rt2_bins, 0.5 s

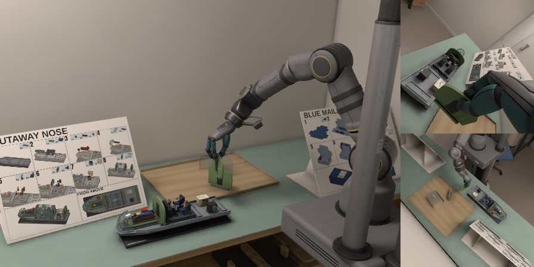R 447 241 165, 1 4 -100, 7 100 4, 0, tips 13 33 104, 17 45 106, 4 45 105. Base. Camera -670 864 710, 84 -42 -34, -44 -90 2

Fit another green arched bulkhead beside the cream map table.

0 86 196 99 132 128 128 255 128 128 128 128 128 128 128 128 128 128 128 128
